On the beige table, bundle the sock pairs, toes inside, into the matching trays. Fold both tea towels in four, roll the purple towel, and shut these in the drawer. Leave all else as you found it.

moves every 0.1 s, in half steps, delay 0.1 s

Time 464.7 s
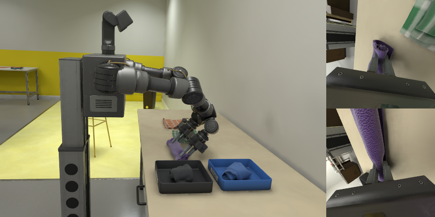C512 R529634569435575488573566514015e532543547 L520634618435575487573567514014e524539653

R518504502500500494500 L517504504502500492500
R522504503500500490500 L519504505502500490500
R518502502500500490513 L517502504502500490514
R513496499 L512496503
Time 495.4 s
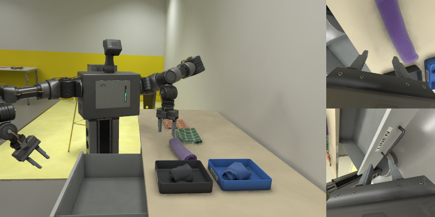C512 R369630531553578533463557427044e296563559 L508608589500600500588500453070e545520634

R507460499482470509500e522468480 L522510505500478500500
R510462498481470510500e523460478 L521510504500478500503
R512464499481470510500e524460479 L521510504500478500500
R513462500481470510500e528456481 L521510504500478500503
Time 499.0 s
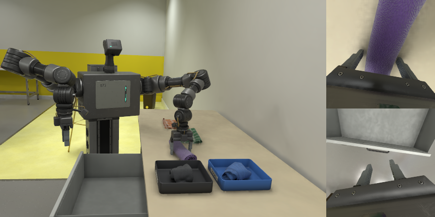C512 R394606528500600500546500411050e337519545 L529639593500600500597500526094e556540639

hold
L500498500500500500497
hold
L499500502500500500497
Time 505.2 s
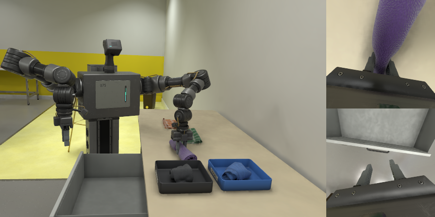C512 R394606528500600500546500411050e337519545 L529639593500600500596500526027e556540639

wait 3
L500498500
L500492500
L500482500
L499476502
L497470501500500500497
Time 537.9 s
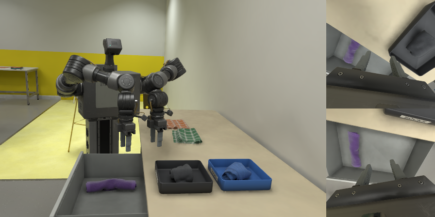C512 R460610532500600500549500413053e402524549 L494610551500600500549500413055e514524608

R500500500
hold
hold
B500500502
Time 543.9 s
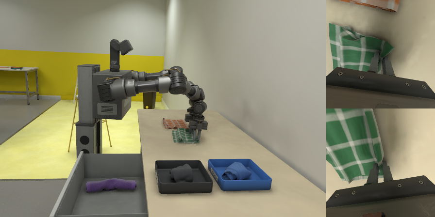C512 R557638648495600500600505508010e519543609 L554638687495600499600505508008e525543733

R488508497500500502495 L488508503
R492508496500502502495
L496508502
hold
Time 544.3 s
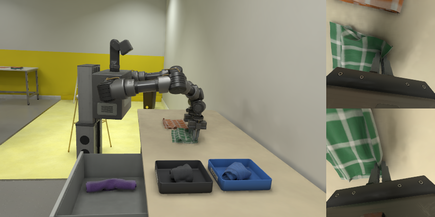C512 R556638648495600500600505507008e519543608 L553638687496600499600504508007e525542734

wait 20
R498498498498500500500 L498496502
R496488498498500498500 L496486502
R494476498 L494474502500500498500
R492468496500500498500 L492466500
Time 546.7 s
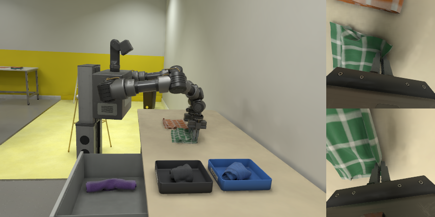C512 R555637648496600500600504507004e519541607 L552637687495600499600505508006e525541734

R488460497500500498500 L488458501500502498500
R484452497500502496500 L484454499502502498500
R478448497 L480448501502504498500
R474442499500504498500 L476444501
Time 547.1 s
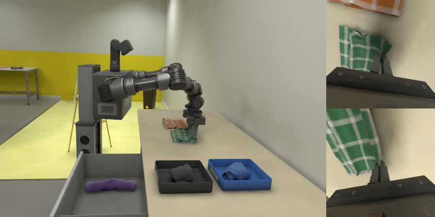C512 R553630648497600500600503507003e518536604 L550630686497600499600503507006e524536736

R468440500 L472438501500502498500
R466438500500502498500 L470438502500502496500
R466438500500502498500 L470438502
R468438500500504498500 L472440503500504498500e483452513
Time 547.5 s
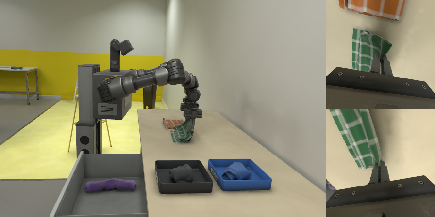C512 R548618648499600500600501505003e515528600 L545618686499600500600501505006e521528740

R470440504500504498500 L476442505
R470442506500506500500e478450495 L478444507502506500500
R470446510500506500500e474444503 L479446511502506500500e477450511
R471446512500506502500e474446507 L479444513500508500500e471442512
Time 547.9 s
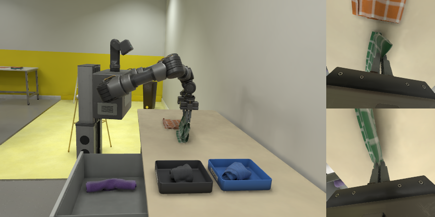C512 R542607648501600500600499503003e512519597 L540607687500600500600500503006e518519742

R469444516500506502500 L479444517500506500500e469446518
R469444518500506500500 L479446519500506502500e473458521
R471446519498506500500 L481448521500506502500e475464523
R473450519498506500500e479462513 L485450521500506500500
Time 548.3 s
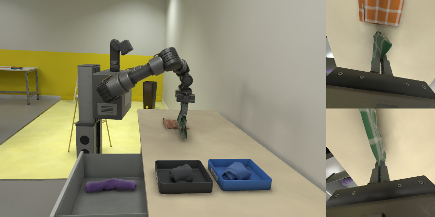C512 R536596651500600500600500498003e507510598 L536596690500600500600500498006e512509745

R483468513e483472511 L489468515
R492486506500502500500e490486505 L494486506
hold
hold
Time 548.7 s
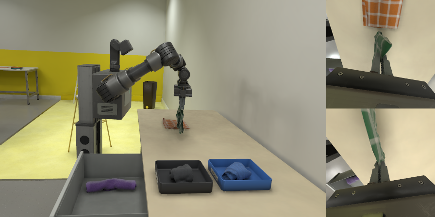C512 R532589654501600500600499496003e504504600 L534589693501600500600499495006e509505749

hold
hold
hold
hold
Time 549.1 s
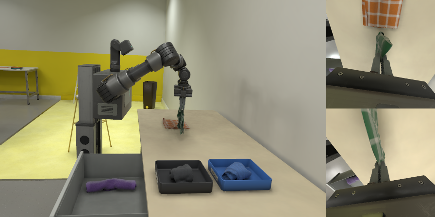C512 R532589654500600500600500495003e504504600 L534589693500600500600500495006e509505749

hold
hold
hold
hold
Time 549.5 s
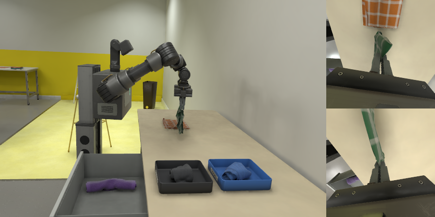C512 R532589654500600500600500495003e504505600 L534589693500600500600500495006e509505749

hold
hold
hold
hold
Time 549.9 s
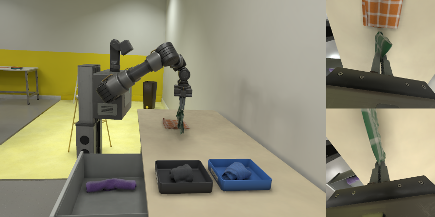C512 R532589654500600500600500495003e504505600 L534589693500600500600500495006e509505749

hold
hold
hold
hold
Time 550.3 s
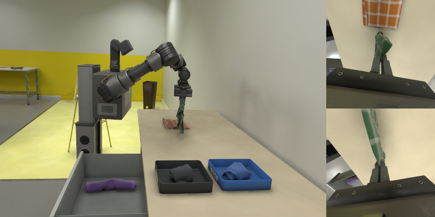C512 R532589654500600500600500495003e504505600 L534589693500600500600500495006e509505749

hold
hold
hold
hold
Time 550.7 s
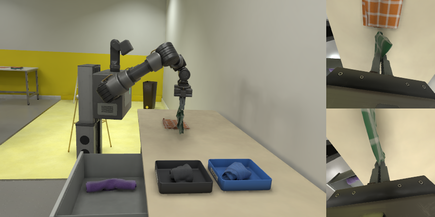C512 R532589654500600500600500495003e504505600 L534589693500600500600500495006e509505749

hold
hold
hold
hold
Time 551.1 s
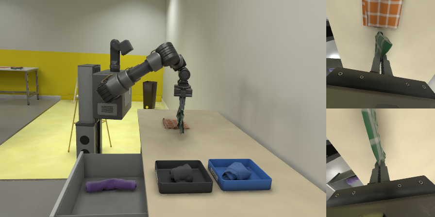C512 R532589654500600500600500495003e504505600 L534589693500600500600500495006e509505749

hold
hold
hold
hold
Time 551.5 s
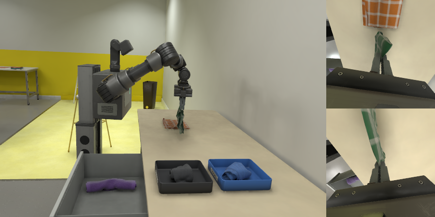C512 R532589654500600500600500495003e504505600 L534589693500600500600500495006e509505749

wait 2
B500500496
B500500489
B500500480
R498500496 B500500472
B500500465
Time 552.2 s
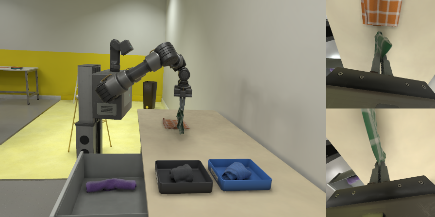C512 R532589651500600500600500493003e502505597 L535589690500600500600500493006e511505746

L500500498 B500500457
B500500450
R499500496 B500500444
L500498498500502500490 B500500439
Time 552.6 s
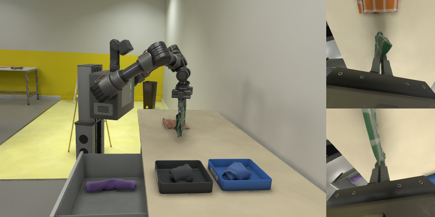C512 R528589636500600500598500481003e492505587 L536589675500600500598500481006e519505733

B500500433
B500500427
R497498499500502500500 L497500499 B500500424
B500500420
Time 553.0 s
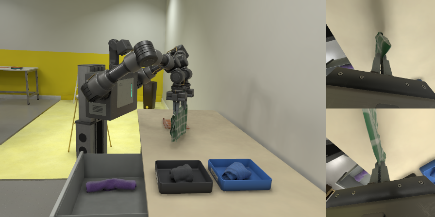C512 R519589615500600500593500463003e474505573 L534589651500600499593500462004e529505712

B500500417
R499500498 B500500415
B500500413
B500500413
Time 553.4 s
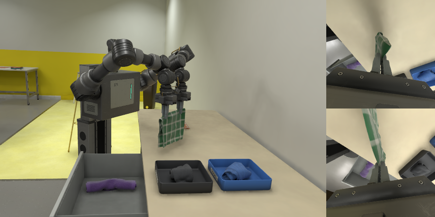C512 R502589591500600500581500441003e449505561 L525589622500600499581500441004e534505683

B500500413
B500500413
B500500413
B500500417
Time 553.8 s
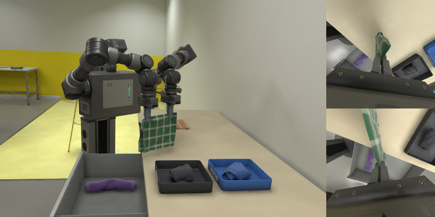C512 R478589570500600500564500423003e419505555 L508589595500600499564500423004e533505652

B500500419
B500500423
B500500427
B500500432
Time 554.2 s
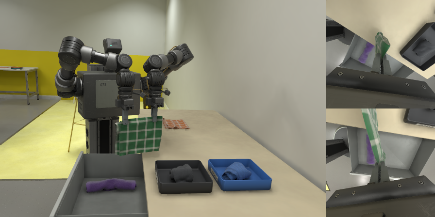C512 R452589557500600500544500410003e391505556 L488589575500600500544500410004e524505624

B500500438
B500500442
B500500449
R501498502 L504500501 B500500457
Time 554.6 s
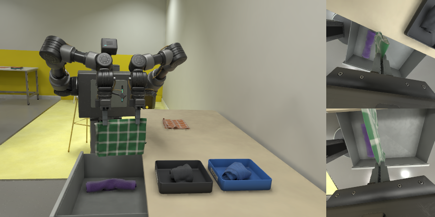C512 R430589552500600500526500404003e370505562 L468589562500600500527500404004e513505604

B500500464
B500500471
R502500500 B500500478
L502498502 B500500487
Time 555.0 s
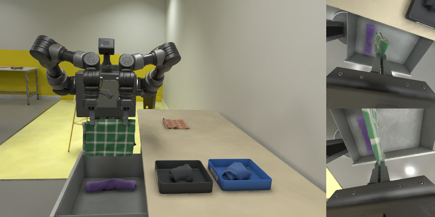C512 R417589551500600500516500401003e358505567 L456589557500600500516500401004e505505593

R502500500500498500500 B501500495
B510500499
L504500501 B525500500
B540500500
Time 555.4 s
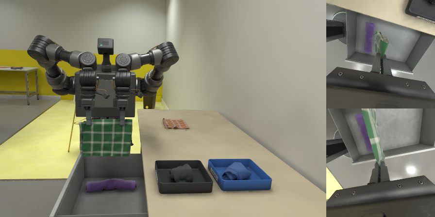C512 R414589550500600499514499401003e356505567 L453589555500600499513499401004e504505589

B548500500
B548500500
B539500500
B523500500
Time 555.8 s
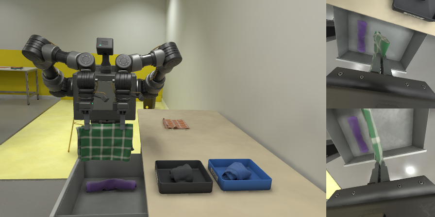C512 R417590531500600500514500401003e358505550 L456590536499600500513500401004e506505572

hold
hold
hold
hold
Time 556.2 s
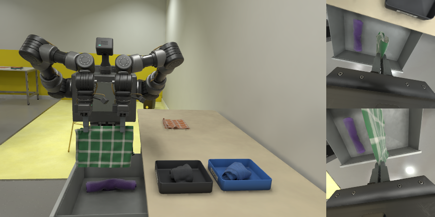C512 R418589526500600500514500401003e359505544 L457589531499600500513500401004e507505566

hold
hold
hold
hold
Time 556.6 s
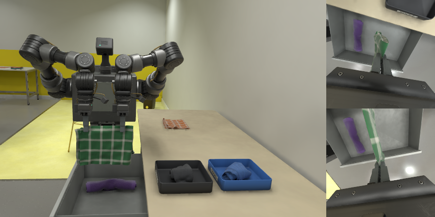C512 R418589525500600500514500401003e359505544 L457590531499600500513500401004e507505566

hold
hold
hold
R500500500 L500500500
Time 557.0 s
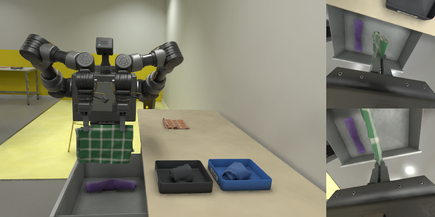C512 R418589526500600500514500401003e359505544 L457589531500600500513500401004e507505566

hold
hold
hold
hold
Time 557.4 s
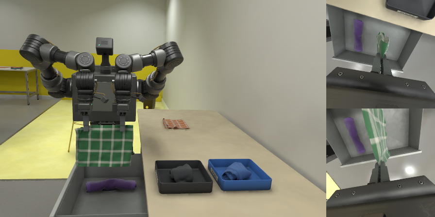C512 R418589526500600500514500401003e359505544 L457589531500600500513500401004e507505566

hold
hold
hold
hold
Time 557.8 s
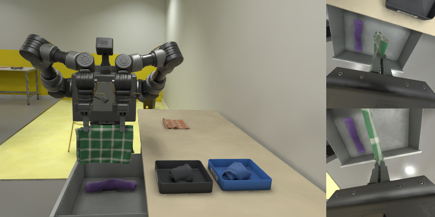C512 R418589526500600500514500401003e359505544 L457589531500600500513500401004e507505566

hold
hold
hold
hold
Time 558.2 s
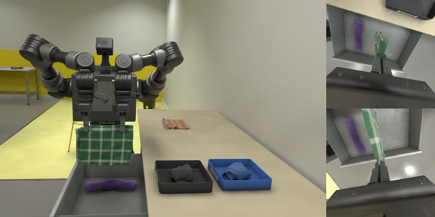C512 R418589526500600500514500401003e359505544 L457589531500600500513500401004e507505566

hold
hold
hold
hold
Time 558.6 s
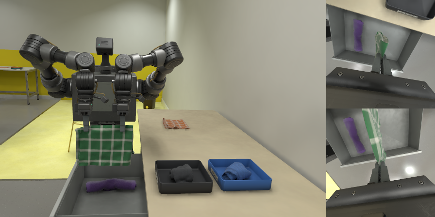C512 R418589526500600500514500401003e359505544 L457589531500600500513500401004e507505566

hold
hold
hold
hold
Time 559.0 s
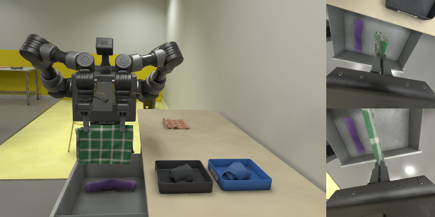C512 R418589526500600500514500401003e359505544 L457589531500600500513500401004e507505566

hold
hold
hold
hold
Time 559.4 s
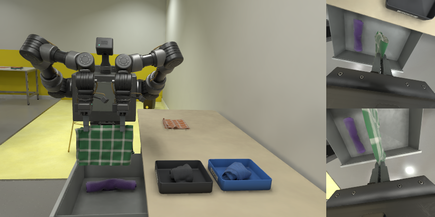C512 R418589526500600500514500401003e359505544 L457589531500600500513500401004e507505566

hold
hold
hold
hold
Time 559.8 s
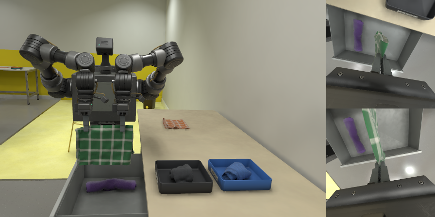C512 R418589526500600500514500401003e359505544 L457589531500600500513500401004e507505566

hold
hold
hold
hold
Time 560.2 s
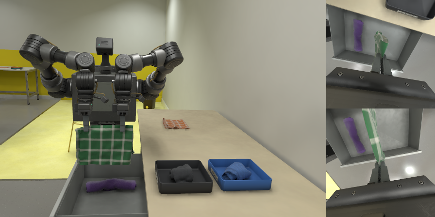C512 R418589526500600500514500401003e359505544 L457589531500600500513500401004e507505566

R500516468498500500500 L503516466498500500500
R501534434494502499500 L503534432494500499500
R502548411492502499500 L504548410492502499500
R502550409492502499500 L504550408492502499500
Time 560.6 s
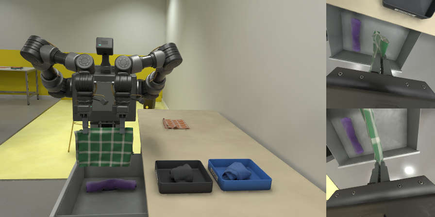C512 R418592521500600498514498401003e361507543 L457592526500600498513498401004e505507564

R503548416492502499500 L506548414492502497500
R505548422492502499500 L505548420490502497500
R504550424492502499500 L504550424490502499500e463538473
R504552424490502499500 L506554422490502499500
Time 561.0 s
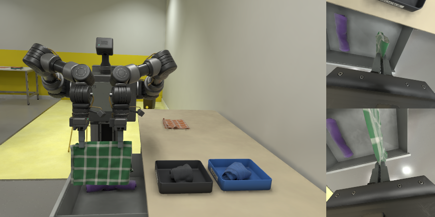C512 R419601504501600494513494401003e366515539 L458601509501600494512494401004e498515557

R505556422490502499500 L506554422490502499500
R507558422490502499500 L508558422490500499500
R508560424490500499500 L508560424490500499500
R508562426488500498500 L510562425490500499500
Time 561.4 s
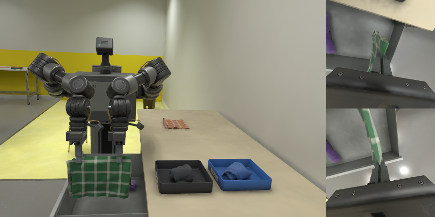C512 R420612489501599489511489401003e372525535 L459612494501599488512488401004e491524552

R508564428488500498500 L508564428488502498500
R507564432490500499500e538578491 L507564432488500498500
R508560443490500499500e533582492 L508562445488500498500e474572484
R506558452490500499500e527576496 L506558454490500499500e478576487
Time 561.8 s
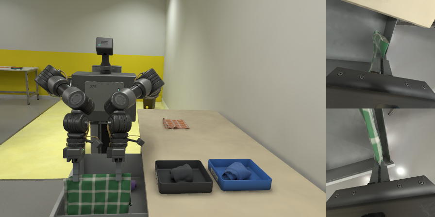C512 R422624476502598482512482402003e380538534 L460624480502598482511482402004e484537548

R503554464490500501500e522560499 L505556464490500499500
R502552472490500501500e514550498 L504552472490500499500
R503550480490502499500e506548499 L503548480490500499500
R502548486490502499500e497544494 L502548488492500499500e501546496
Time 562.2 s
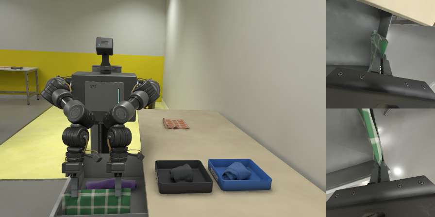C512 R423635468503597477512477403003e385551533 L461635473503597476512476404004e480550546

R500548498490500499500 L502548500492500499500
R496550512490500499500 L500550512490500499500
R497546524490500499500 L499546522490500499500
R496542530490500499500 L496542530490502499500
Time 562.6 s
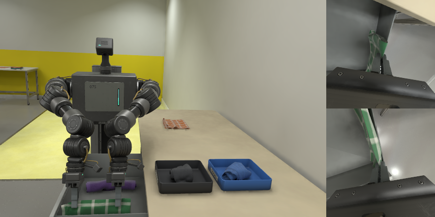C512 R423645467503596471511471405003e382557532 L462645472503596471512471405004e483557545

R496536532492500499500 L496536532492500499500
R495536536492500499500 L497536536492500499500
R497534538492500499500 L497536538492500499500
R497534540492500499500 L497534540492500499500
